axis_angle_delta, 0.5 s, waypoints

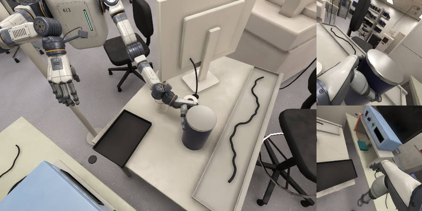R 523 1 309, 0 0 -100, 100 0 0, 96, tips 15 -12 123, 21 106 124, 4 106 125, -13 107 122, -28 104 102. L 675 458 142, 91 16 -37, 17 -99 0, 96, tips 16 15 122, 21 -112 121, 4 -110 124, -13 -108 121, -28 -103 103. Camera 993 237 779, -57 10 -81, 20 98 -3

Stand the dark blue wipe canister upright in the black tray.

right position: 0.0 0.0 0.0
left position: -0.2 -5.5 3.2; rotation: -0.05 0.02 -1.00 5.7; thumb: -0.2 -3.4 0.4; index: 0.0 2.1 0.6; middle: 0.0 1.5 0.2; ring: 0.1 0.8 0.2
